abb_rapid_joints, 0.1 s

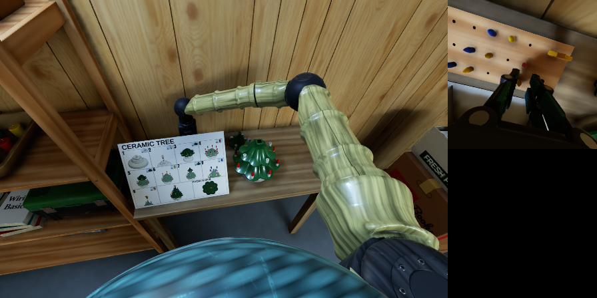R joints 85 27 71 81 89 68 -115, 833 -87 84, 0 0 -100, -18 -98 0, 24. Torso joints 744. Base. Head -19 49. Camera 124 -25 849, 62 -21 -76, -32 -95 0
MoveAbsJ [84.7,27.3,70.9,80.8,88.7,67.8,-115.2], vmax, fine, tool0;
g_MoveTo 23.8;
Set_torso [743.9];
Set_base [0.0,0.0,0.0];
Set_head [-18.8,49.3];

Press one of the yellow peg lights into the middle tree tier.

MoveAbsJ [84.5,26.9,70.9,80.3,88.9,67.6,-116.0], vmax, fine, tool0;
g_MoveTo 23.3;
Set_head [-18.6,49.3];
